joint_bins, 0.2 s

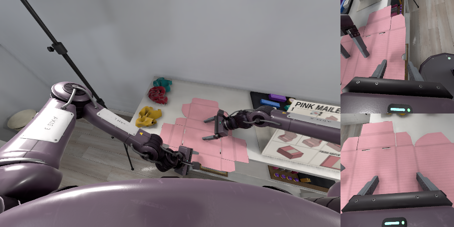R joints 88 72 -122 108 -28 17 -131, 433 -207 18, 16 63 -76, 97 -24 0, 104. L joints 81 17 -127 123 -10 -37 -130, 264 -123 21, 17 -65 -74, -88 23 -41, 56. Torso joints 691. Base. Head 0 54. Camera 124 -2 612, 58 0 -81, 0 -100 0

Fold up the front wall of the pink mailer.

127 129 128 128 129 128 128 241 126 127 127 121 133 130 123 131 128 128 128 128 128 128
